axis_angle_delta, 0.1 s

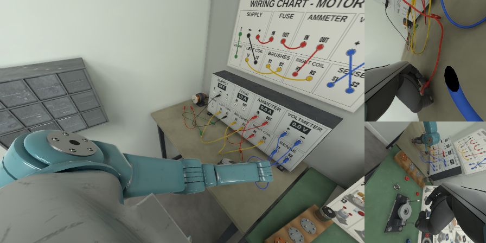R 376 -371 163, 30 -26 -92, 66 75 0, 11, tips 18 28 106, 17 66 108, 6 43 74. L 467 175 -1, -36 18 -91, -44 -90 0, 2, tips 17 -34 106, 18 -59 108, 6 -43 74. Base. Head 46 40. Camera 97 61 633, 53 55 -65, 72 -70 0

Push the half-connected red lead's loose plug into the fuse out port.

right position: 0.0 0.0 0.0; gripper: 1.1; thumb: 0.0 0.0 0.0; index: 0.0 0.0 -0.1; middle: 0.0 0.0 0.0
left position: -0.2 -0.1 -0.3; rotation: -0.31 0.95 -0.07 0.3; gripper: 0.0; thumb: 0.1 -0.5 -0.3; index: 0.1 0.5 -0.3; middle: 0.0 0.0 -0.3
base: 0.0 0.0 0.0
